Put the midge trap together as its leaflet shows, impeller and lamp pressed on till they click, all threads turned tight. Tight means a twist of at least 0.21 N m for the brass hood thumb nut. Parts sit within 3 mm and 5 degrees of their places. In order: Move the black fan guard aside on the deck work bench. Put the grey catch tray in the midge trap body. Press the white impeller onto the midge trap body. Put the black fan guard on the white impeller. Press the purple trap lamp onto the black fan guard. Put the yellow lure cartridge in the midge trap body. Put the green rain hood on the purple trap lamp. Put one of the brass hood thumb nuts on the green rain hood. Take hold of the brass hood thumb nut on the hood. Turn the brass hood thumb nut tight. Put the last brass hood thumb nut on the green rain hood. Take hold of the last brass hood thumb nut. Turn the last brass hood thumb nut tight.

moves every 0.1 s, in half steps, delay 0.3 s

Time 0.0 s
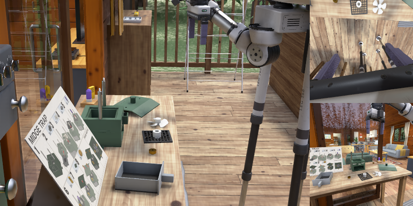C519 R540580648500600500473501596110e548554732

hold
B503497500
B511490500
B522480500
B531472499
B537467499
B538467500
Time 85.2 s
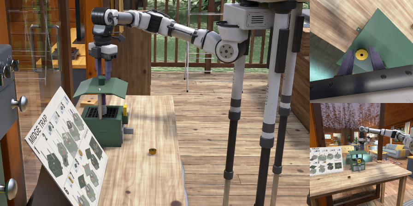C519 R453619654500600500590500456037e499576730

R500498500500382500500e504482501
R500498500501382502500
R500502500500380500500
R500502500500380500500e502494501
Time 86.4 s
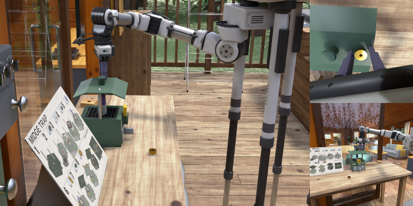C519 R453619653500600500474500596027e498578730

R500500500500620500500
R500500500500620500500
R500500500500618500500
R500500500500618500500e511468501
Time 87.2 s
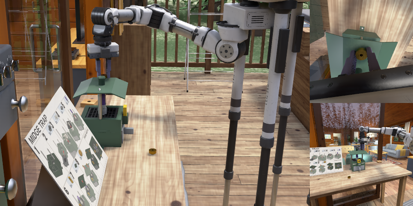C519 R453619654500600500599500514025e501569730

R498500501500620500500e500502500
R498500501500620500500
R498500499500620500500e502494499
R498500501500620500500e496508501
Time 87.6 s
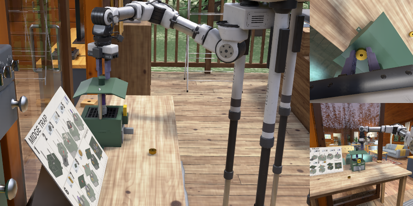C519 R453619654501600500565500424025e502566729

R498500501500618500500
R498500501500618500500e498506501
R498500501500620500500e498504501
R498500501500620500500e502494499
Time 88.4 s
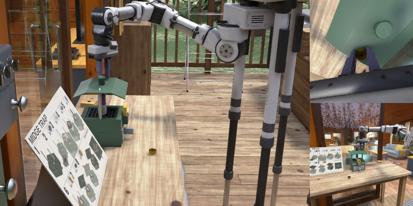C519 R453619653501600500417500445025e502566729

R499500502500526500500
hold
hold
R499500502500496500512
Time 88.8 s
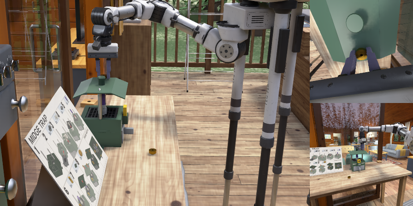C519 R453619653500600500400500495025e503563729

R499500502500486500500
R499500502500446500500
R499500502500404500500
R500500500500384500500
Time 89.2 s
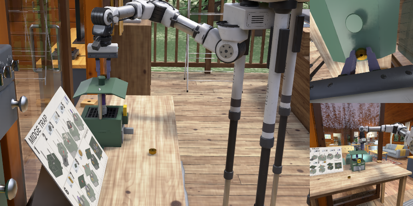C519 R453619653500600500400500491025e503564729

R500500500501380502500
R502500499501380502500e490528501
R500500500500382500500
R500502500500382500500
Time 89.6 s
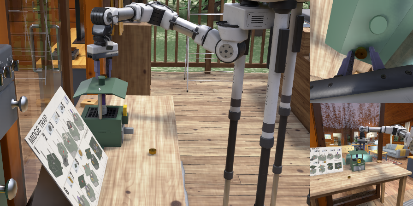C519 R453619654500600500437500422037e501568730

R500500500500380500500
R500500500502380501500
R500500500500382500500
R500500500500382500500
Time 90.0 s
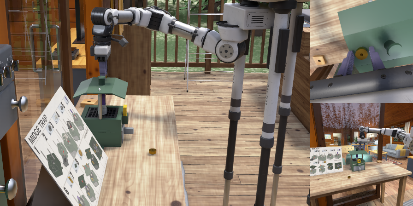C519 R453619654500600500521500402037e499574730

R498500501500380500500
R500500500500380500500e502494501
R500500500500382500500
R500500500500382500500
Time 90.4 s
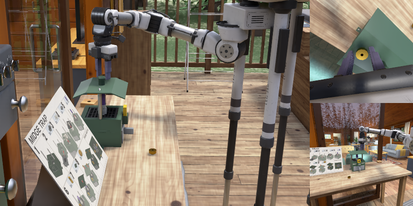C519 R453619653500600500594500466037e498577730

R500500500500380500500
R500500500501380502500e502488501
R500500500501382502500
R500500500500382500500
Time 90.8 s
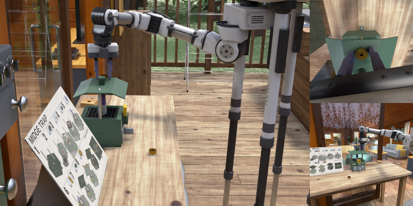C519 R453619654500600500590500543037e498578730

R500502500500380500500
R500500500502380499500e504486499
R502500499502390499463
R500498500500434500500
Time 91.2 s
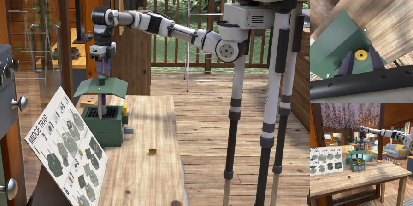C519 R453619653499600499523501597037e498579730

R498500501500488500500
R498500501500548500500
R500502500500596500500
R500502500500618500500e506476500
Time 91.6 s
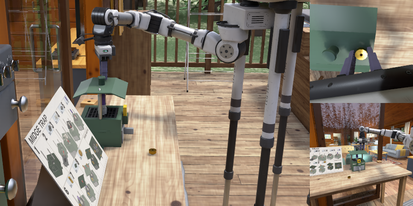C519 R453619653500600500474500596025e498577730

R500502500500620500500
R500502500498618501500
R500502500500618500500
R500502500500620500500
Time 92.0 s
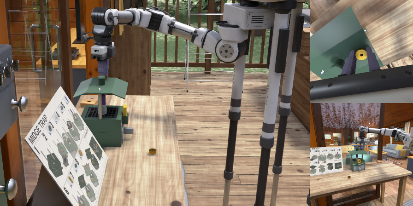C519 R453619653500600500551500586025e500572730

R500502500500620500500
R500502500500620500500
R498502501500618500500e506486498
R498502501500618500500e502496499
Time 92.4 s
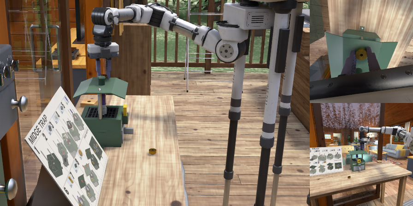C519 R453619654500600500599500514025e501567729

R498502501500620500500
R498502501500620500500e499506502
R498502501500620500500
R498502501500618500500e498504501
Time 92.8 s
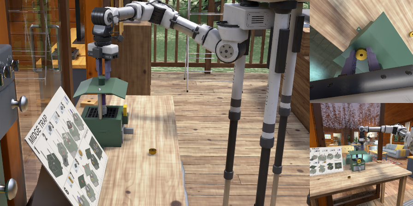C519 R453619654500600500573500431025e502564729

R498502501501618502500e497510503
R498502501500620500500
R498502501500620500500e502496499
R498502501500620500500e498506501
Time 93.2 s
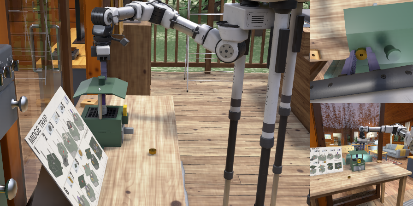C519 R453619653500600500492500400025e502566729

R498502501500620500500
R498502501500618500500e499506502
R498502501500610500500
R499502502500570500500
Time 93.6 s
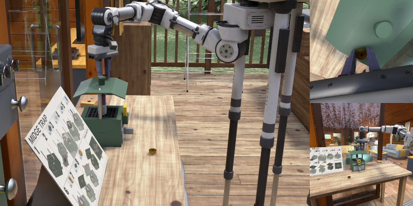C519 R453619653501600500417500445025e502565729

R499502502500526500500
hold
hold
R500500500500500500500
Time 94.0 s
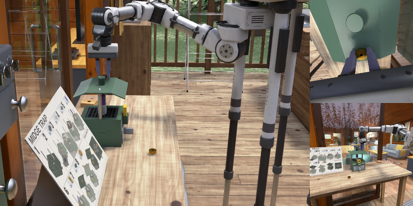C519 R453619653500600499400500495025e502565729

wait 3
R499500502500496500512
R499502502500486500500
R499502502500446500500
R499502502502404499500
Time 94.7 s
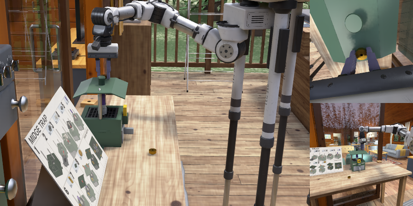C519 R453619653500600499400500495025e502565729

R499502502502384499500
R499500498500380500500
R500498500500380500500
R500500500500382500500
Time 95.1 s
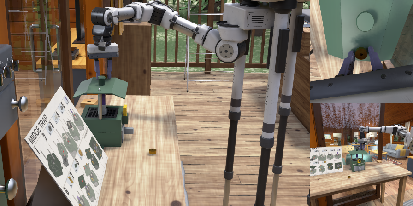C519 R453620654501600500415501448037e501568730

R500500500500382500500
R500500500500380500500
R500500500501380502500
R500500500500382500500
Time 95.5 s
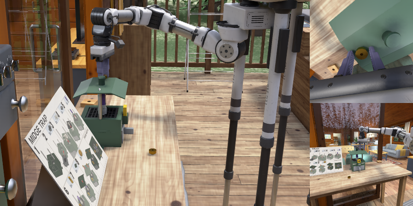C519 R453620654501600500488500401037e499573730

R500500500500382500500
R500500500500380500500e501500502
R500500500500380500500
R500500500500382500500
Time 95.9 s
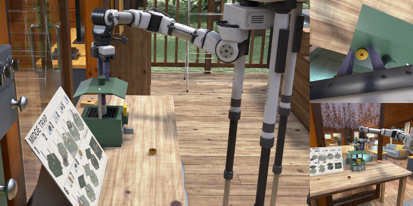C519 R453620654500600501570500429037e498577730

R500502500500382500500
R500500500500380500500e502492501
R500500500500380500500e504482501
R500498500500382500500
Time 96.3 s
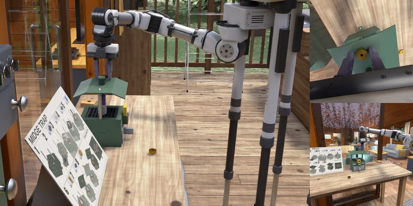C519 R453620654500600500598500521037e498578730

R500500500500382500500
R500502500500380500500e498508499
R500500500501380502500e505486503
R500498500501390502463
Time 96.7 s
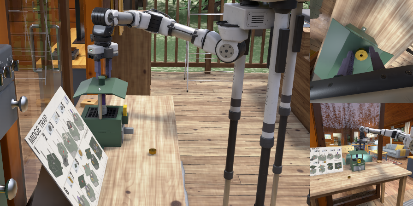C519 R453619654500600500554500584037e498578730

R500500500502434499500
R500502500502488499500
R500502500500548500500
R501500502500596500500
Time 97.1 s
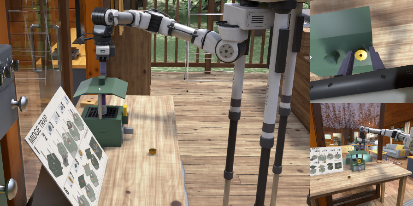C519 R453619654500600499475500597037e499577730

R501500502500616500500
R501500502498620501500
R500500500498620501500
R500500500500620500500
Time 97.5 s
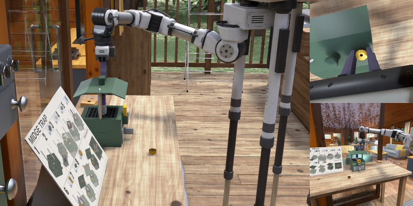C519 R453620653500600500519500598025e499574730

R500500500500620500500
R500500500498620501500
R500500500498620501500
R498500501500620500500
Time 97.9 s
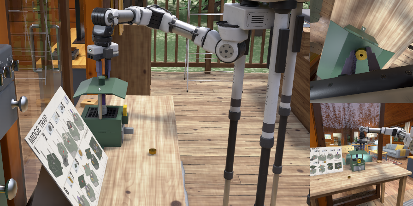C519 R453620654500600500589500546025e501569730

R498500501500620500500e500500500
R498500501500618500500
R498500501500618500500e502496499
R498500501500620500500e500502500
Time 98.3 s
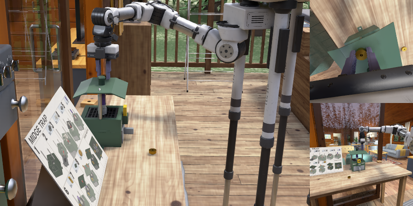C519 R453620654500600500591500459025e502566729

R498500501500620500500
R498500501500620500500e498504501
R498500501500620500500e499506502
R498500501500618500500e501500502
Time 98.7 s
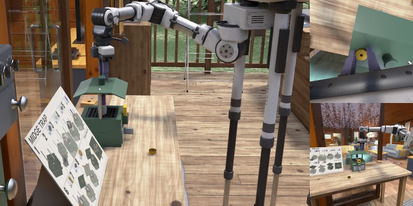C519 R453620654500600500525500403025e502565729

R498500501500618500500e501502502
R498502501500620500500
R498502501500620500500e506486500
R499502502500612500500e499504502
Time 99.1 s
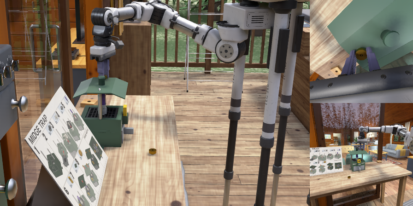C519 R453620653501600500432501427025e502566729

R499502502500570500500
Re497510503
R499500502500504500500
hold
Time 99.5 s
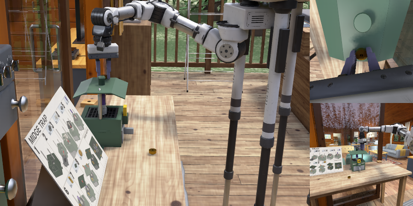C519 R453620653501600500400501490025e502565729

hold
R499500502500496500512
R499500502500486500500
R499500502500446500500
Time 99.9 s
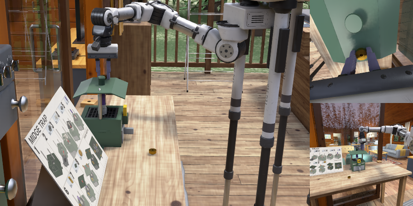C519 R453620653501600500400501495025e502566729

R499500502500404500500
R500500500500384500500
R500500500501380502500
R499500498500380500500
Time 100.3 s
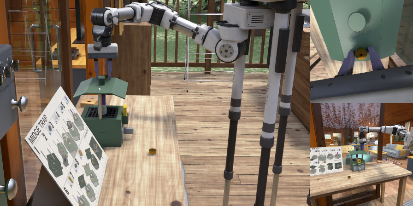C519 R453620654501600500405501468037e501568730

R500500500500382500500
R500502500500382500500
R501500502501380502500
R500500500500380500500
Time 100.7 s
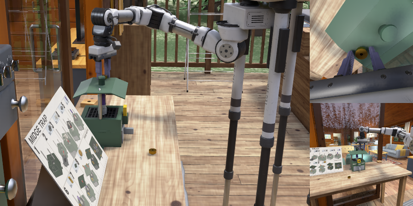C519 R453620654501600500466500406037e499573730

R500500500500382500500
R500500500500382500500
R500500500500380500500e502496501
R500500500500380500500
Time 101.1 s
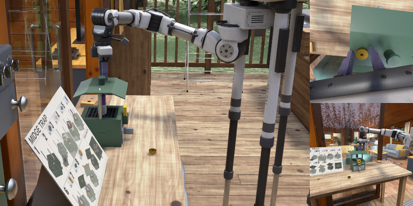C519 R453620654500600500552500415037e498577730

R500500500500382500500
R500500500500382500500
R500500500501380502500e502488501
R500500500500380500500
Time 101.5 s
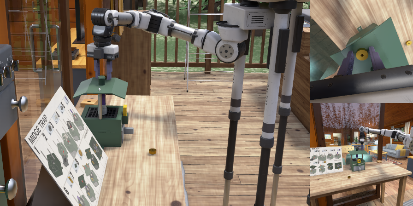C519 R453620654500600500599500488037e498578730

R500500500500382500500
R499502498500382500500
R500500500500380500500e504486501
R500500500500380500500
